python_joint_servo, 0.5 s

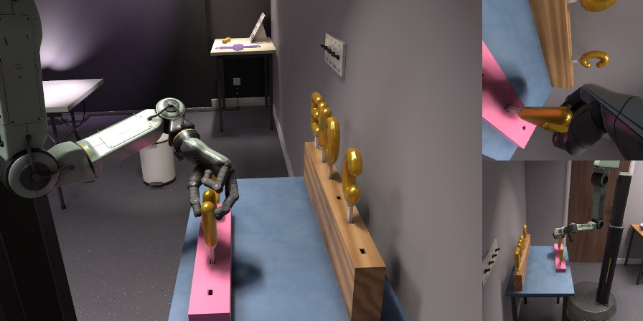R joints -58 -13 115 -59 -100 17, 375 97 192, 10 -76 -64, 99 16 -4, 25, tips 19 33 148, 31 78 150, 8 78 150, -14 51 67. Torso joints 775. Base. Camera 701 -693 670, -27 88 -39, 96 28 -4
arm.servo_j([-1.005, -0.231, 2.009, -1.031, -1.750, 0.300])
arm.gripper.move(0.025)
arm.move_thumb(0.019, 0.033, 0.148)
arm.move_index(0.031, 0.078, 0.150)
arm.move_middle(0.008, 0.078, 0.150)
arm.move_ring(-0.014, 0.051, 0.067)
torso.move(0.775)
base.move(0.000, 0.000, 0.000)

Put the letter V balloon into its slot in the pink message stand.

arm.servo_j([-1.005, -0.231, 2.014, -1.030, -1.754, 0.296])
arm.gripper.move(0.033)
arm.move_thumb(0.019, 0.028, 0.148)
arm.move_index(0.031, 0.083, 0.150)
arm.move_middle(0.008, 0.083, 0.150)
